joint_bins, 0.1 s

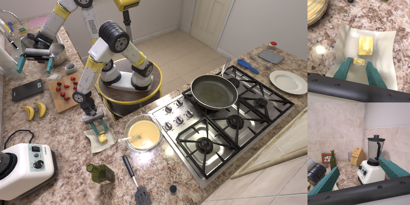R joints 37 -17 -20 135 81 74 39, 438 -307 1282, 90 42 -10, 43 -86 26, 110. L joints -21 31 13 118 -59 46 -62, 549 -3 936, 33 27 -91, 63 -77 0, 43. Camera 844 415 1732, -58 -14 -80, -21 98 -2

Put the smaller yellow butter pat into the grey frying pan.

128 128 128 128 128 128 128 255 128 129 128 127 129 129 126 100
